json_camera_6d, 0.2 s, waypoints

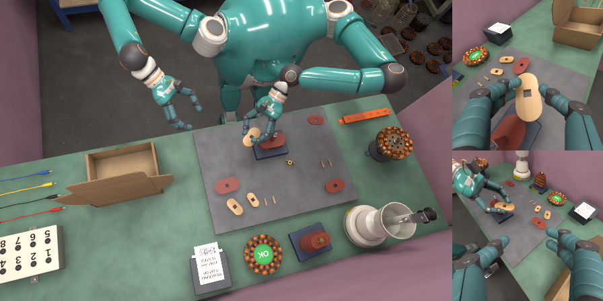R -104 -103 882, 60 61 52, -43 79 -44, 59, tips 0 -39 145, 12 37 147, -12 38 146. L 88 -50 993, -50 80 34, -73 -60 33, 30, tips 0 26 146, 12 -18 145, -12 -25 147. Base. Camera 1062, 8 -34 -94
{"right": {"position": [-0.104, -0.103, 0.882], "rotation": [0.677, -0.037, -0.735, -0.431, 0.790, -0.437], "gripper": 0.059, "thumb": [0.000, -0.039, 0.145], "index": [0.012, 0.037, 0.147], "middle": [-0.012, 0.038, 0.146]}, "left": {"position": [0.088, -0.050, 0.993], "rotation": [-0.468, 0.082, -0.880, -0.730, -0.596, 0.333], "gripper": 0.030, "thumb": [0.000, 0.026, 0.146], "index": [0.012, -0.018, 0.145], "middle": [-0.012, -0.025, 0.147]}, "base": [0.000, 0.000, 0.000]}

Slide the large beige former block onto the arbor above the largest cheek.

{"right": {"position": [-0.104, -0.103, 0.882], "rotation": [0.678, -0.036, -0.734, -0.431, 0.789, -0.437], "gripper": 0.059, "thumb": [0.000, -0.039, 0.145], "index": [0.012, 0.037, 0.147], "middle": [-0.012, 0.038, 0.147]}, "left": {"position": [0.108, -0.057, 0.987], "rotation": [-0.520, -0.003, -0.854, -0.616, -0.692, 0.377], "gripper": 0.015, "thumb": [0.000, 0.020, 0.145], "index": [0.012, -0.017, 0.145], "middle": [-0.012, -0.016, 0.145]}, "base": [0.000, 0.000, 0.000]}
